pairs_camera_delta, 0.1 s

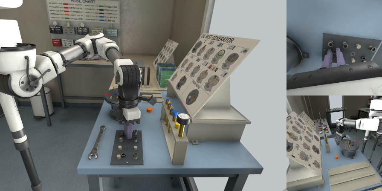R -56 141 596, -5 91 40, 39 39 -84, 14. Camera 1237, 5 -92 -40

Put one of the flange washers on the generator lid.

position x=+1 y=-14 z=-6 rotation rx=+0.1 ry=-0.1 rz=+0.0 grip=-1
